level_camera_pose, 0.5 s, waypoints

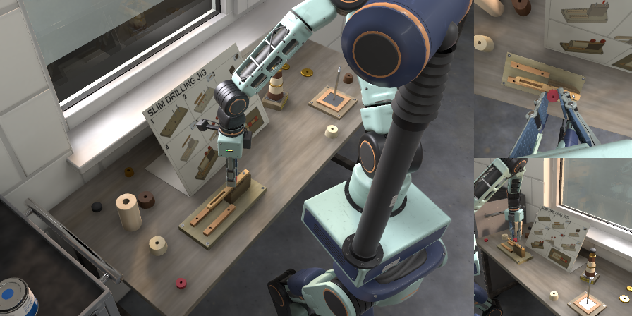R -12 1010 869, 0 100 0, 11 0 99, 26. Base. Camera 1135, 0 73 68, 100 0 0
R497753467500600500511500599026 B500500500

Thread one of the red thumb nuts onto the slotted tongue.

R497754468500600500511500599016
